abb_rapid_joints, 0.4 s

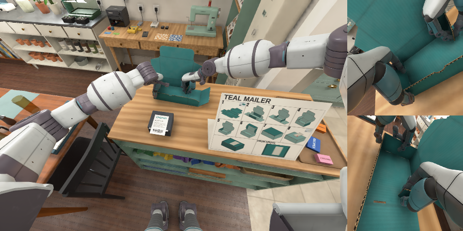R joints 101 35 -124 86 107 -21 -17, 734 -95 22, 0 1 -100, 56 83 0, 0, tips 23 48 152, 30 67 154, 6 68 154. L joints 58 37 -63 103 27 -75 45, 710 107 50, 4 14 -99, -98 20 -1, 43, tips 22 -14 154, 24 -99 155, 9 -54 91. Torso joints 558. Base. Head 0 56. Camera 107 -2 647, 56 0 -83, 0 -100 0
T_ROB_R: MoveAbsJ [100.7,34.8,-124.2,85.7,106.6,-20.6,-16.5], vmax, fine, tool0;
T_ROB_R: g_MoveTo 0.0;
T_ROB_R: Set_thumb [22.8,47.8,151.8];
T_ROB_R: Set_index [30.0,66.7,153.6];
T_ROB_R: Set_middle [6.0,67.5,153.6];
T_ROB_L: MoveAbsJ [58.3,36.6,-62.8,102.6,27.2,-74.9,44.9], vmax, fine, tool0;
T_ROB_L: g_MoveTo 42.6;
T_ROB_L: Set_thumb [21.6,-13.7,153.7];
T_ROB_L: Set_index [23.8,-99.1,154.7];
T_ROB_L: Set_middle [8.7,-54.3,91.2];
Set_torso [557.9];
Set_base [0.0,0.0,0.0];
Set_head [0.0,56.0];

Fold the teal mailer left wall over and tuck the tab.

T_ROB_R: MoveAbsJ [99.3,34.3,-124.1,84.3,106.5,-19.9,-17.5], vmax, fine, tool0;
T_ROB_R: Set_thumb [22.4,53.0,150.7];
T_ROB_R: Set_index [29.9,63.4,152.6];
T_ROB_R: Set_middle [6.0,67.4,152.9];
T_ROB_L: MoveAbsJ [58.6,36.6,-62.5,101.1,28.0,-75.3,44.6], vmax, fine, tool0;
T_ROB_L: g_MoveTo 41.2;
T_ROB_L: Set_thumb [21.7,-15.0,153.7];
T_ROB_L: Set_index [21.8,-99.5,154.6];
T_ROB_L: Set_middle [8.8,-54.2,91.1];
Set_torso [555.9];
Set_base [0.0,-0.1,0.0];
Set_head [0.0,55.9];
